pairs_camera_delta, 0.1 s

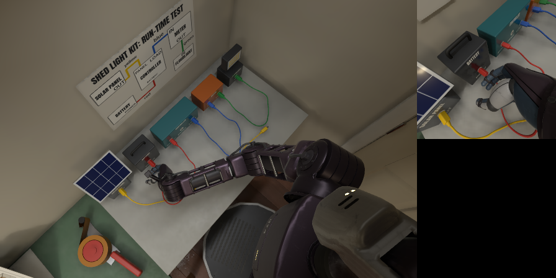R -206 136 1012, -72 34 61, 31 -63 71, 26, tips 12 20 104, 20 59 105, 5 59 105, -9 34 56, -18 33 50. Base. Camera 1075, 0 -33 -94

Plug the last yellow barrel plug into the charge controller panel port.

position x=+32 y=-18 z=+4 rotation rx=+8.7 ry=+1.7 rz=-4.8 grip=-1 thumb thumb_x=+0 thumb_y=+0 thumb_z=+0 index index_x=+0 index_y=+0 index_z=+0 middle middle_x=+0 middle_y=+0 middle_z=+0 ring ring_x=+0 ring_y=+0 ring_z=+0 little little_x=+0 little_y=+0 little_z=+0
